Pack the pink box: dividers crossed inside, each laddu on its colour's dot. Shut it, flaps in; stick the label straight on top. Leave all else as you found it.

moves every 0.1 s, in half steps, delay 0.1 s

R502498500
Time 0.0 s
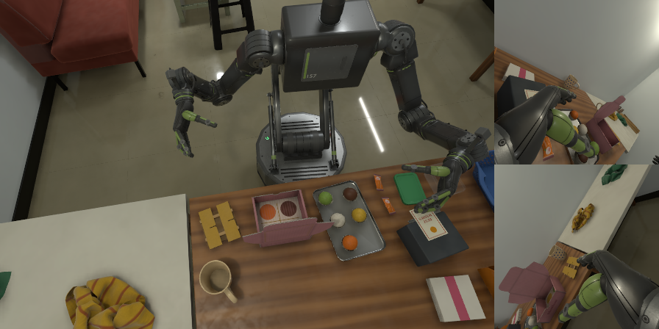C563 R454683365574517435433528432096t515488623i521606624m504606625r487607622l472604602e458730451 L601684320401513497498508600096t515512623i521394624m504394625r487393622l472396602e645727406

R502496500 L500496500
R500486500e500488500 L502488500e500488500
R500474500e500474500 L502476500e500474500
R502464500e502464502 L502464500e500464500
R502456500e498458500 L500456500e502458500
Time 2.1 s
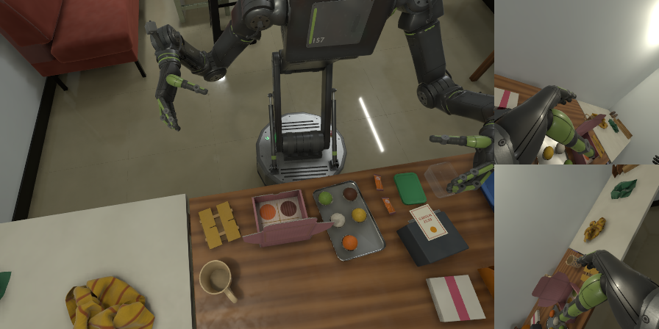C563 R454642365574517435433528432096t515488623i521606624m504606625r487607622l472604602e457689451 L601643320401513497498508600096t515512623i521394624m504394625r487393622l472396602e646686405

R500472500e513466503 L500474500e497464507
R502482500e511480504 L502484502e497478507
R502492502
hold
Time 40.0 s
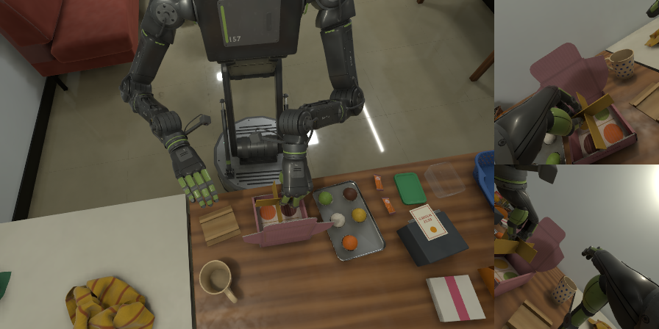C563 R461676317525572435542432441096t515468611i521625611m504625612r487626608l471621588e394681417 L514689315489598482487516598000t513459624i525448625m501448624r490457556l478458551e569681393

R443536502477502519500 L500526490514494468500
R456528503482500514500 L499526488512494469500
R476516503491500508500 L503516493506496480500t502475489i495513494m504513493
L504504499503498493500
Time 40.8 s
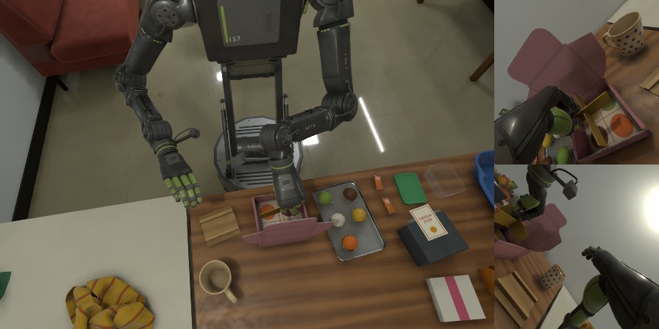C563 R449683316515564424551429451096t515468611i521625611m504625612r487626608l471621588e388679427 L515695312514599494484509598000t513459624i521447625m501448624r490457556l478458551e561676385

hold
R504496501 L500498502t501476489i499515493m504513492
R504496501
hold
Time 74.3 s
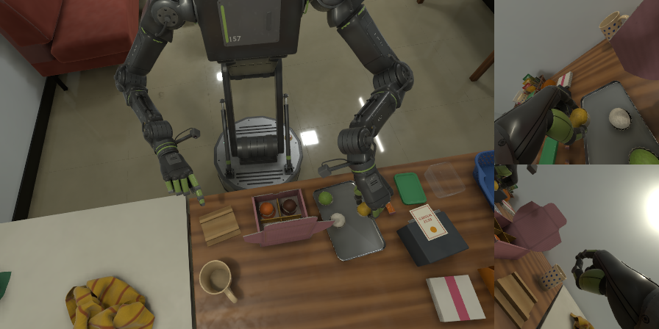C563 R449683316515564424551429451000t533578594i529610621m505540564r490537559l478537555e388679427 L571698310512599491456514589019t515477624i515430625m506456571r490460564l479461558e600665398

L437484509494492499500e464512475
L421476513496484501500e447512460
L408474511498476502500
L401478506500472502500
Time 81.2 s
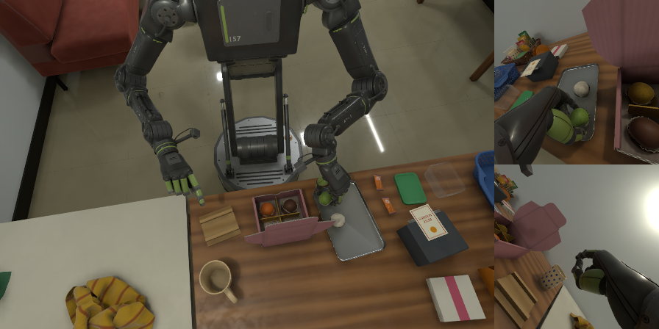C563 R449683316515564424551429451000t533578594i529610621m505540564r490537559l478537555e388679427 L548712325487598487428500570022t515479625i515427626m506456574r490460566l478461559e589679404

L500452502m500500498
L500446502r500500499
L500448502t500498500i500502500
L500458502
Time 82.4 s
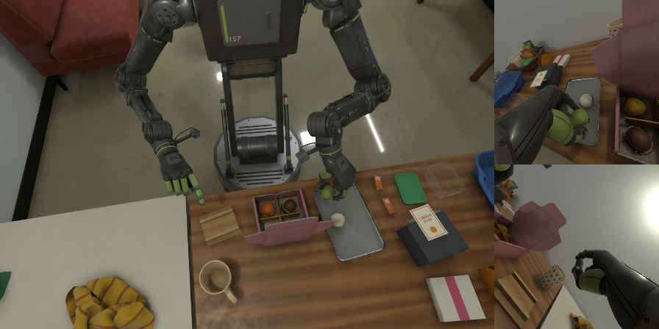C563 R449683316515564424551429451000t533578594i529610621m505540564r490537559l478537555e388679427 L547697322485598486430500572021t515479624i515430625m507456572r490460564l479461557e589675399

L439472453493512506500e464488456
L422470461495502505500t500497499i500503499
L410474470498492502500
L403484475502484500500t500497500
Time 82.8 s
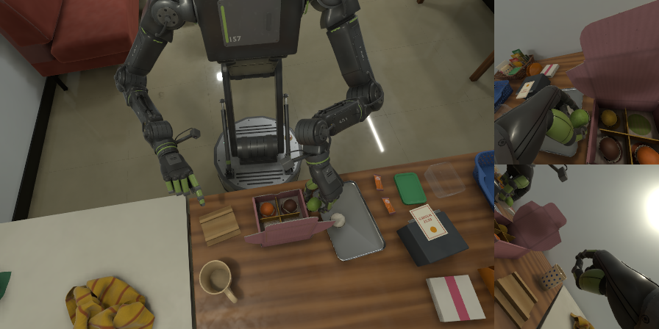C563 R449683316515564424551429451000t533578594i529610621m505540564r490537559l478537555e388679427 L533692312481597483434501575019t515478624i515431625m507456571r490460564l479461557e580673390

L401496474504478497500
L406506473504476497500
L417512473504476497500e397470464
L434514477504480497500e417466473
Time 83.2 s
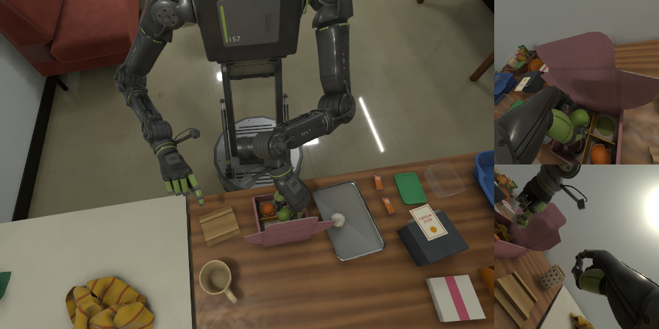C563 R449683316515564424550429451000t533578594i529610621m505540564r490537559l478537555e388679427 L510693305487598484421500562019t515478625i515431625m507456571r490460564l479461557e552669377

L453512481504486497500e438468478
L478506490502492500500e469480488
hold
hold
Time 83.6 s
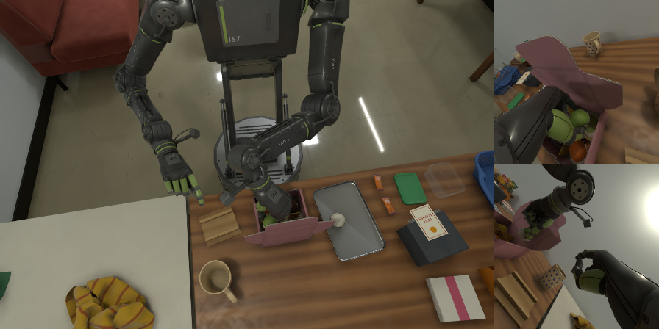C563 R449683316515564424550429451000t533578594i529610621m505540564r490537559l478537555e389679427 L504695302489598484417500556019t515477625i515431625m507456571r490460564l479461557e544665374

hold
hold
hold
L501514496e503496495
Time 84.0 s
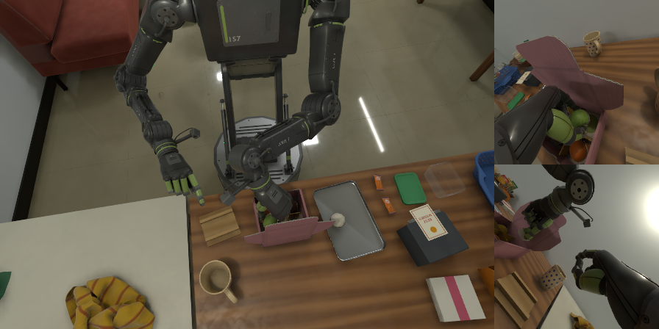C563 R449683316516564424550429451000t533578594i529610621m505540564r490537559l478537555e388679427 L504695302489598484417500556019t515477625i515431625m507456571r490460564l479461557e544665374

L504532491e507492494
L506544491e507492494
L506546491e505494495
L505548495e503496495
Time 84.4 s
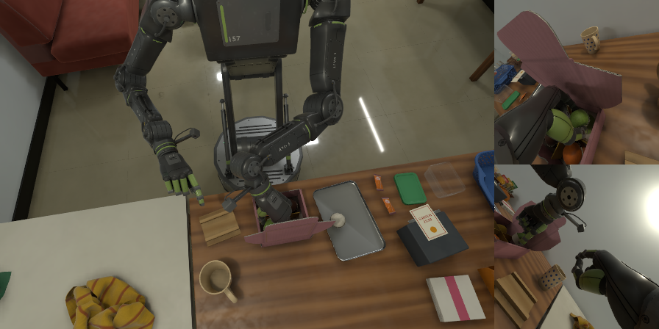C563 R449683316515564424550429451000t533578594i529610621m505540564r490537559l478537555e388678427 L504703300489598484417500556019t515477625i515431625m507456571r490460564l479461557e545663374

L502544500e502498498
L500536502e500498498
L503526504e500500498
L502512502t500499500i500501500e500498498
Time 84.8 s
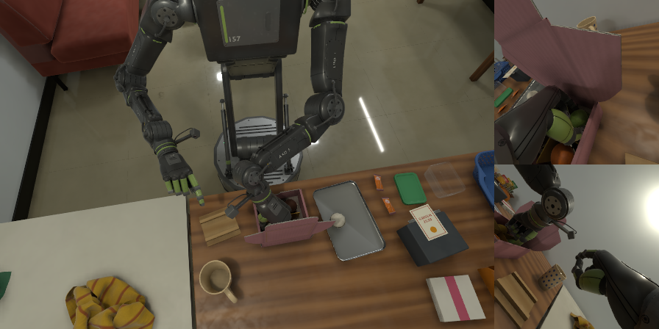C563 R449683316516564424550429451000t533578594i529610621m505540564r490537559l478537555e388679427 L504712299489598484417500556019t515477625i515431625m507456571r490460564l479461557e546663373

L502502502500498500500t500502500i500497500m500500502r500500501l500500501
L502498502t500503500i500495500r500500502l500500502
L500498502500500500500t500503500i500495500m500500502
hold
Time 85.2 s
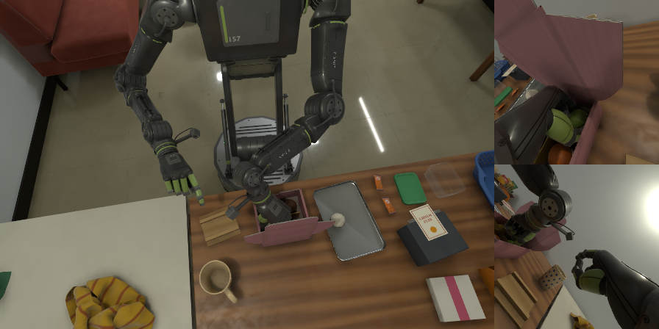C563 R449683316516564424550429451000t533578594i529610621m505540564r490537559l478537555e388679427 L504713299489598484417500555023t515480625i515427625m507456573r490460565l479461559e546663373

L500494502
L500478502m499500501
L503460504
L501442506t501501499
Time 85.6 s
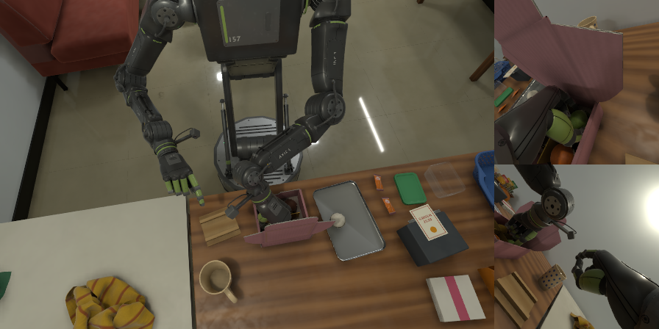C563 R449683316516564424550429451000t533578594i529610621m505540564r490537559l478537555e388679427 L504710299489598484417500556024t514480625i515425625m506457574r490460566l479461559e546662373

L502432508
L502438510
L501452512t500500501
L500472508
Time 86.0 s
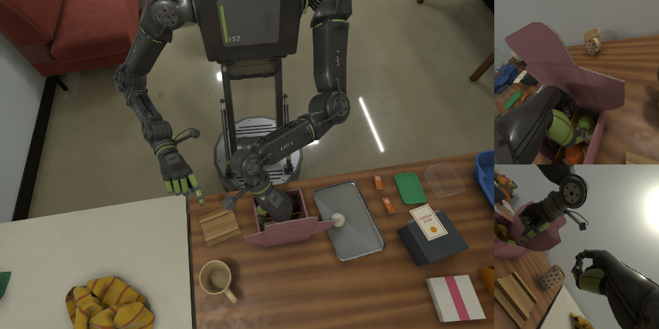C563 R449683316516564424550429451000t533578594i529610621m505540564r490537559l478537555e388679427 L504698301489598484417500556025t515481624i515425625m506457575r490460566l479461559e548659371

hold
Lt500499500
hold
hold
R508498482495498503500 L520492516492508500500e537506502
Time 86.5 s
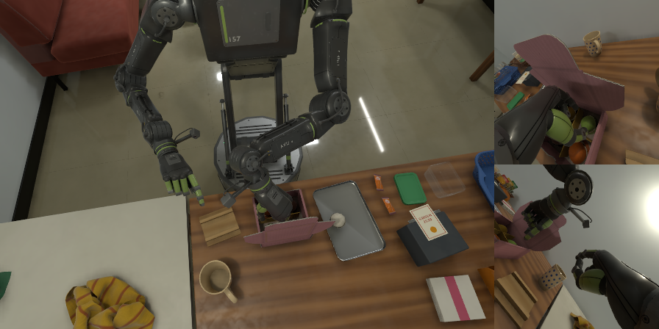C563 R449683316515564424550429451000t533578594i529610621m505540564r490537559l478537555e388679427 L504696301489598484417500556024t515480625i515425625m506457575r490460566l479461559e548659370

R516500458489494506500 L539486531485516499500
R523504436486490509500 L559482539481522498500
R528508421486486511500 L567476539479526496500
R533510411492482512500 L572474534476528495500
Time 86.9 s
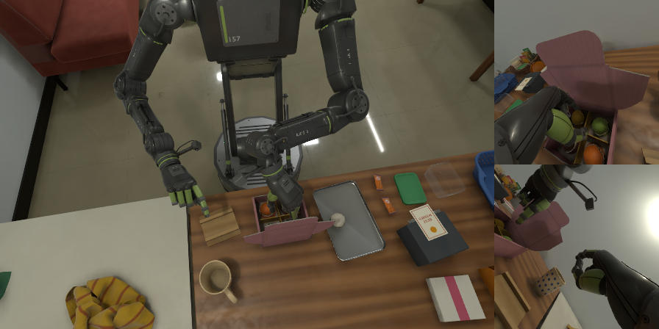C563 R454685302517557420558428461000t533578594i529610621m505540564r490537559l478537555e390677413 L515692308488595473426510567024t515480625i515425625m506457575r490460566l479461559e568663375

R538512408499480513500 L571472528476530493500
R547514412504482511500 L570472522478528490500e604482539
R556514417508484511500 L571472516477528488500
R562512424512486510500 L570470510477528488500
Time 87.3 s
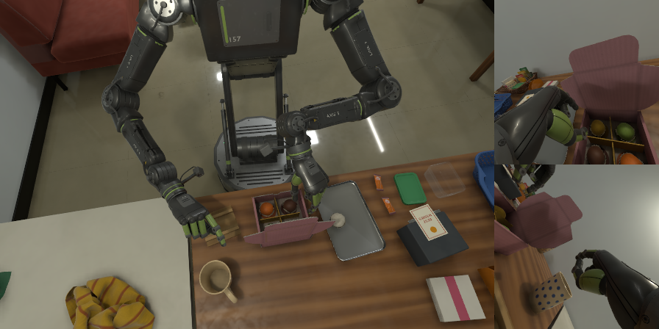C563 R465689283523560424569434469000t533578594i529610621m505540564r490537559l478537555e394663388 L530686312487590459444528578024t515480625i515425625m506457575r490460566l479461559e591660385

R561510432514488507500 L569474506479526486500
R552506446511490506500 L565474499478526484500
R539502463509492504500 L562476493480526484500
R521500483 L557480490480526482500e559460547
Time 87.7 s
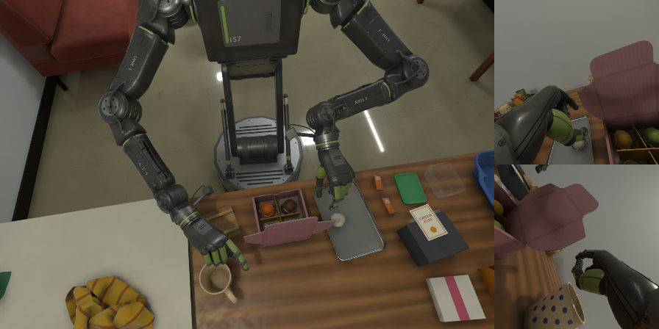C563 R476691271526568431574441469000t533578594i529610621m505540564r490537559l478537555e405650371 L544681311488585448464545582024t515480625i515425625m506457575r490460566l479461559e607653397

R505498497 L554482485480524482500
L549486480481524479500
L544490476481524477500
L537494474483526477500
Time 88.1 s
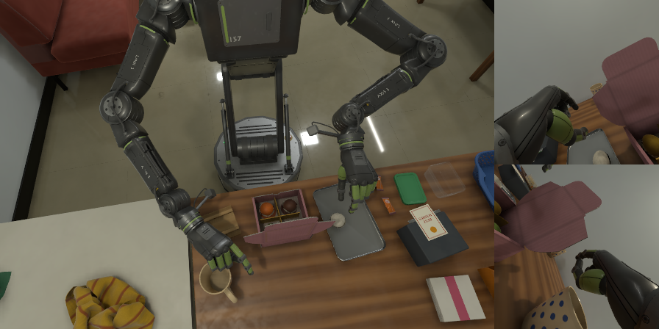C563 R477691270526568431575441469000t533578594i529610621m505540564r490537559l478537555e406649370 L556678306491578438488560579024t515480625i515425625m506457575r490460566l479461559e616647405

L533498471485524477500
L526502468485524477500
L520506467485524477500
L513510467486524474500
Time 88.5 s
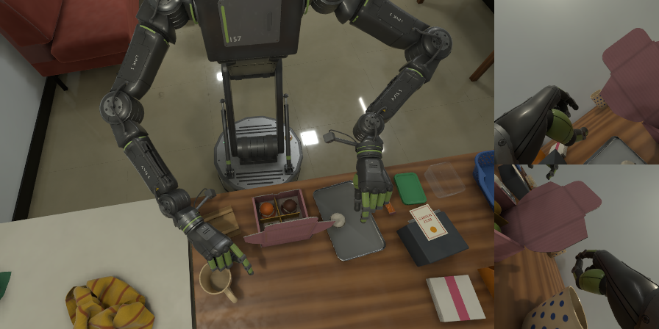C563 R477691270526568431575441469000t533578594i529610621m505540564r490537559l478537555e406649370 L562679299492573432513568572024t515480625i515425625m506457575r490460566l479461559e618645407

L507514466488524474500
L498520464490524473500
L492526463490524473500
L486530464492524473500
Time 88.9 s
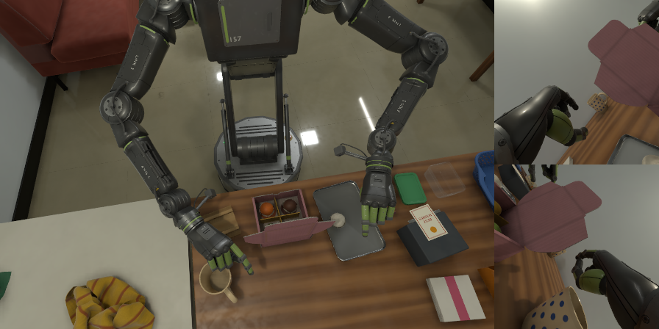C563 R477691270526568431575441469000t533578594i529610621m505540564r490537559l478537555e406649370 L563683292494570428537568563024t515480625i515425625m506457575r490460566l479461559e616647405

L480534465494524473500
L477534468495522477500
L476534474498518480500
L485518487499510488500
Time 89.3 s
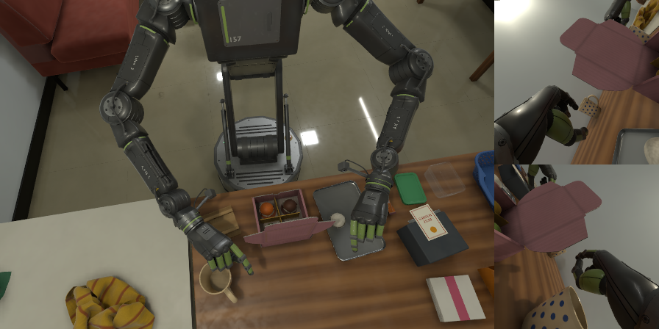C563 R477691270526568431575441469000t533578594i529610621m505540564r490537559l478537555e406649370 L559691284494568427559561552024t515480625i515425625m506457575r490460566l479461559e608655399

L495502497
hold
hold
hold
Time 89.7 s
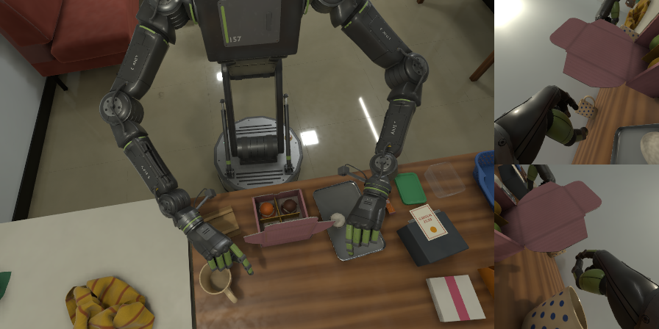C563 R477691270526568431575441469000t533578594i529610621m505540564r490537559l478537555e406649370 L558692283494568427563559551024t515480625i515425625m506457575r490460566l479461559e606657397

hold
R498498502
L496496503
hold
R498498502
hold
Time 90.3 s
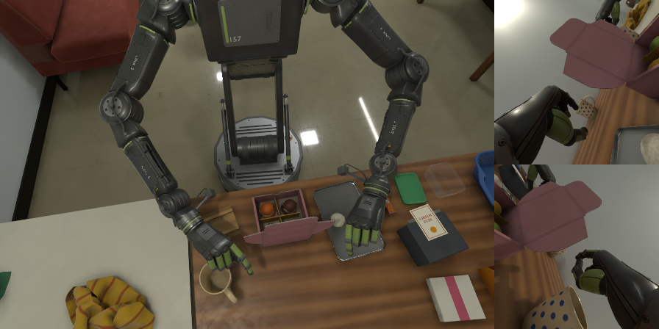C563 R477691270526568431575441469000t533578594i529610621m505540564r490537559l478537555e406649370 L558692283494568427563559551024t515480625i515425625m506457575r490460566l479461559e606657397

hold
Lt504498500i500496500
Lt528486498i500481499m500499514r500501505l500500501
Lt548464486i503455490m498470546r499491535l499500516
Lt547445469i509443477m498417543r494449554l493479540
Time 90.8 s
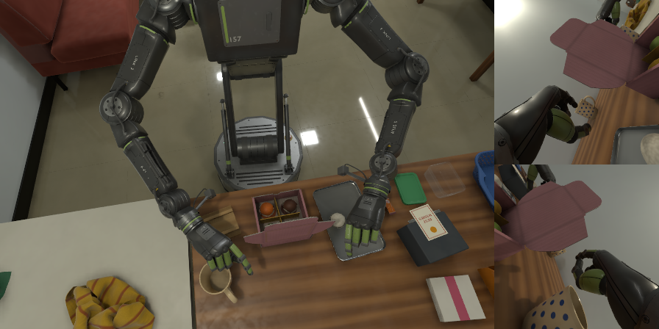C563 R476691270526568431575441469000t533578594i529610621m505540564r490537559l478537555e406649370 L558692283494568427563559551023t533473625i515413625m506457584r490461570l479461561e606656397

Lt520437457i509455475m499399513r493405531l482436536
Lt493449462i508477483m501426485r494412500l481421509
Lt486471478i504491491l488444489
Lt491489492i503498498m500495495l498480488
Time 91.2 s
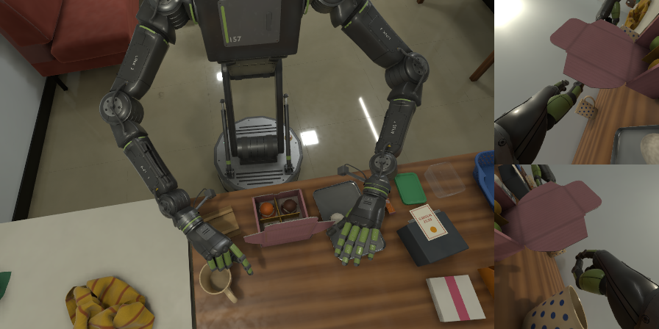C563 R477691270526568431575441469000t533578594i529610621m505540564r490537559l478537555e406649370 L558692283494568427563559551032t564403578i525359600m504355610r483368610l460392597e606656397

Lt496503505i502507506m500525514r501507504l500498498
Lt492512514i502516514m500580512r503554516l502518510
Lt484518517i502522517m501602472r506594489l511561507
Lt478516512i501523515m501574444r506584450l517577475
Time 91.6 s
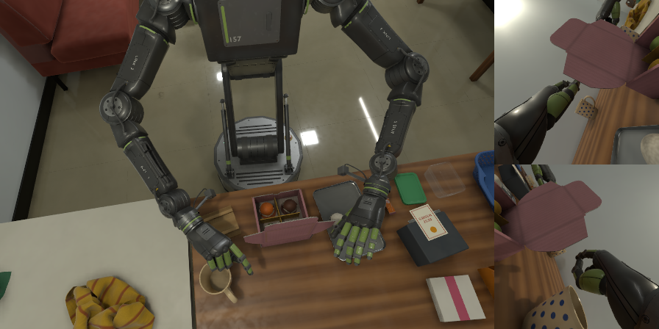C563 R477691270526568431575441469000t533578594i529610621m505540564r490537559l478537555e406649370 L558692283494568427563559551001t553406586i528369609m504410626r485398620l462395598e606656397

Lt483511506r503543444l512554455
Lt490504500i500509504m500503479l508517459
Lt498502499i500504502m500500493l503500483
Lt500503500m500499494r500499494l501499495
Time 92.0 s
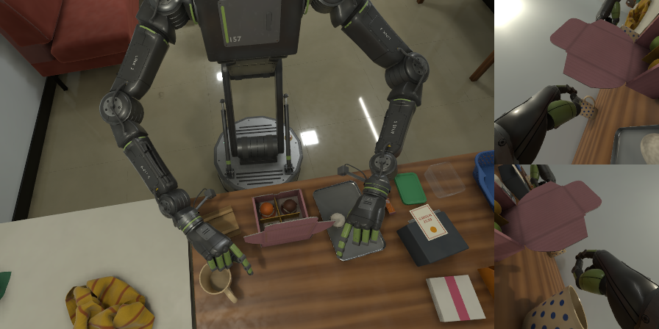C563 R477691270526568431575441469000t533578594i529610621m505540564r490537559l478537555e406649370 L558692283494568427563559551000t533419593i529389620m505461569r490463564l477462558e606657397

R506498509 L494496509l501500498
R517502523500498500500 L484496522498498500500
R518502535500496500500 L481498535t499501501
R507502542498498500500 L485500544e521482514
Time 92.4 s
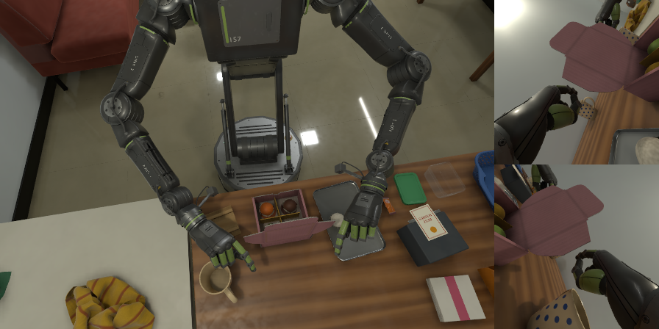C563 R479692273526568432575441470000t533578594i529610621m505540564r490537559l478537555e405650371 L555692286495568427562560551000t534422594i529390621m505460564r490462559l478462555e607656398

R497502546496500499500 L491500547496498499500
R494504550493500497500 L491502547491500498500
R494504548491500498500 L491506547491500498500
R493508544490502500500 L493508542492496500500
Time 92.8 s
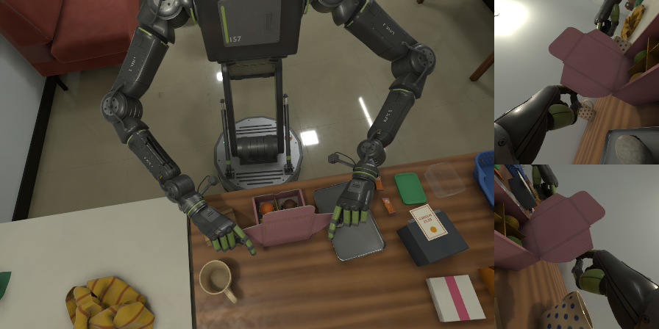C563 R478693284527565429574439473000t533578594i529609621m505540564r490537559l478537555e399660381 L553693296496564424562561548000t533422594i529390621m505460564r490462559l478462555e612656405

R495508536492510500500 L495504534494488501500
R495504526498524498500 L499502523496476501500
R493500518500532498500i500501500 L501500516498468500500
R493500516500534498500 L499502516500466502500
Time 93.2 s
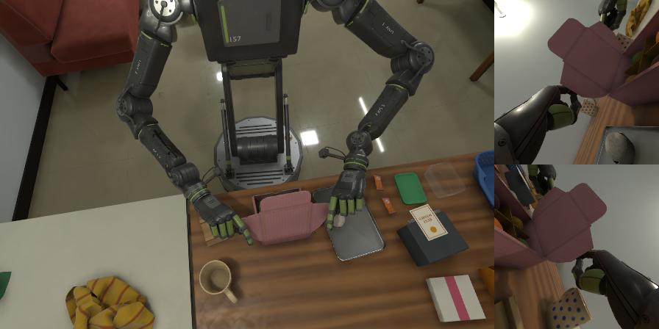C563 R477693290517562424569437464000t532578594i529610621m505540564r490537559l478537555e404676393 L554694302508562422554564555000t533422594i529390622m505460564r490462559l478462555e612657407

R495502515502530498500 L495502517502472502500
R500502518502520500500 L490500519504482501500
R503500516502510500500 L489500515
R506498509 L491500506502498500500i501500499
